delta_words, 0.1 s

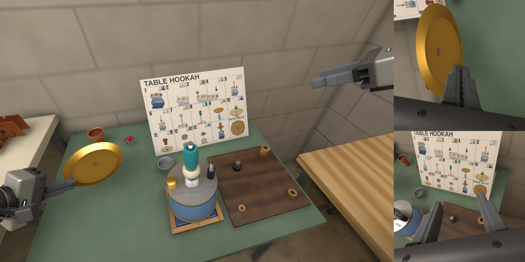R 288 189 378, -59 57 58, 70 1 71, 50. L -334 416 241, 31 65 69, -27 76 -59, 2. Base. Head 0 43. Camera 558, 0 68 73, 100 0 0

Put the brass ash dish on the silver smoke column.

R right 0 L right 29 up 47 tipaway 1 cw 8 close 2 B500500500 E499500
